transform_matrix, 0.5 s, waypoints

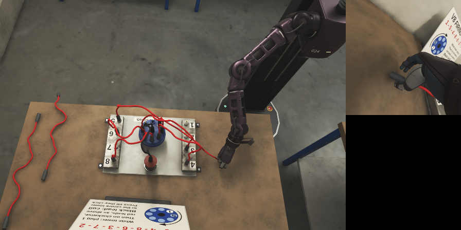R 571 -403 857, 6 -3 -100, 91 -41 7, 33, tips 12 16 105, 20 62 105, 5 63 105, -8 33 55, -18 33 50. Base. Camera 927 -749 2069, -44 7 -90, -2 100 8
matrix: 0.414 0.908 0.064 0.571 0.910 -0.413 -0.028 -0.403 0.001 0.070 -0.998 0.857; gripper: 0.033; thumb: 0.012 0.016 0.105; index: 0.020 0.062 0.105; middle: 0.005 0.063 0.105; ring: -0.008 0.033 0.055; little: -0.018 0.033 0.050
base: 0.000 0.000 0.000

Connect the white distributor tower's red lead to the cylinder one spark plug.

matrix: 0.413 0.908 0.065 0.571 0.911 -0.412 -0.030 -0.403 0.000 0.071 -0.997 0.845; gripper: 0.031; thumb: 0.013 0.019 0.105; index: 0.020 0.060 0.105; middle: 0.005 0.060 0.105; ring: -0.008 0.034 0.055; little: -0.017 0.033 0.050
